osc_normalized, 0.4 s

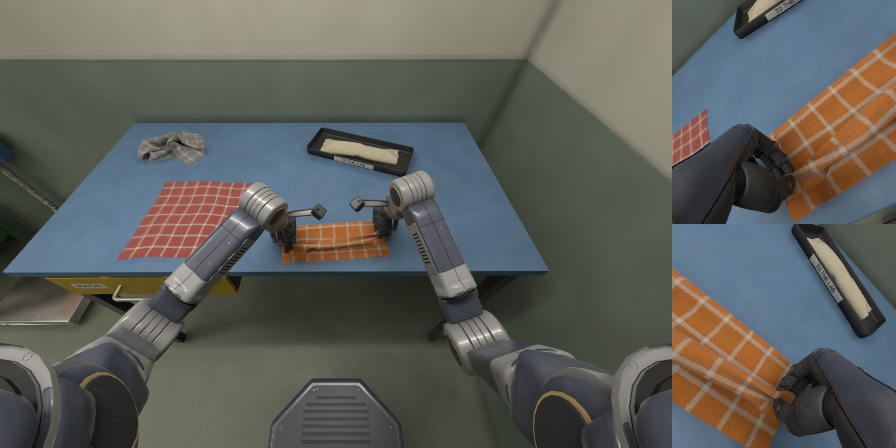R 520 -123 884, -23 -3 -97, 97 11 -23, 0, tips 16 44 122, 20 58 125, 4 55 123, -12 52 122, -27 54 109. L 486 124 882, -23 -1 -97, -97 -5 23, 0, tips 16 -43 122, 20 -57 125, 4 -57 125, -12 -53 122, -27 -55 109. Base. Head 0 52. Camera 107 0 1462, 61 0 -79, 0 -100 0

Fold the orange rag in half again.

[0.064, 0.006, 0.089, -0.054, 0.363, 0.002, 1.00, 0.000, 0.000, 0.000, 0.000, 0.000, 0.000, 0.000, 0.000, 0.000, 0.000, 0.000, 0.000, 0.000, 0.000, 0.000, 0.063, 0.004, 0.088, -0.027, 0.375, 0.001, 1.00, 0.000, 0.000, 0.000, 0.000, 0.000, 0.000, 0.000, 0.000, 0.000, 0.000, 0.000, 0.000, 0.000, 0.000, 0.000, 0.000, 0.000, 0.000, 0.000, 0.000]
